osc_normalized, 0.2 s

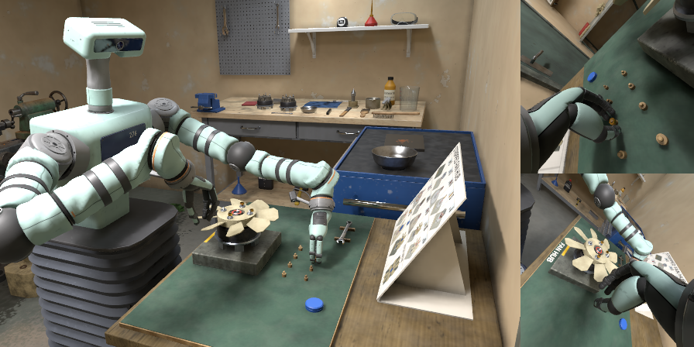R 430 -169 194, 1 0 -100, 35 94 0, 16, tips 12 25 105, 20 54 106, 5 54 105. L 637 26 27, 0 0 -100, -25 97 0, 19, tips 13 -24 104, 20 -55 105, 6 -55 105. Base. Camera 885 -912 583, -37 87 -32, 93 37 -4

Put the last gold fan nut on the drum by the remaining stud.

[0.000, 0.000, 0.000, 0.000, 0.000, 0.000, 0.61, 0.000, 0.000, 0.000, 0.000, 0.000, 0.000, 0.000, 0.000, 0.000, 0.000, 0.000, 0.000, 0.000, 0.000, 0.000, 0.77, -0.001, -0.031, 0.000, 0.000, 0.031, 0.000, 0.000, 0.036, -0.001, 0.000, 0.000, 0.000]
